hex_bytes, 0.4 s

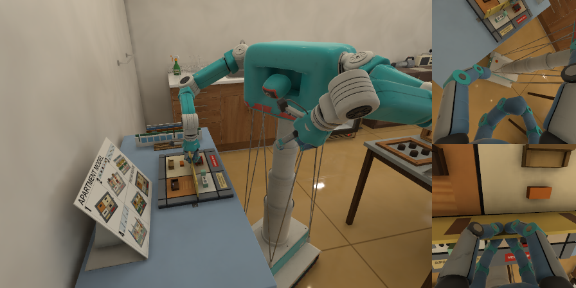R -135 598 996, -5 99 10, 55 -6 84, 8, tips 0 -11 122, 10 0 122, 0 11 122, -11 0 122. L 192 286 547, -23 76 61, -29 -65 71, 72, tips 0 102 102, 33 0 123, 0 17 79, -33 0 123. Base. Camera 681, -1 46 89, 100 2 0

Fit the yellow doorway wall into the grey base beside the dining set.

8037D686679280A7F5FFF8008127F27E48007EE8007EE7F180D8007FD8008008008008008006E8800800800800800800800800800800800800800800800
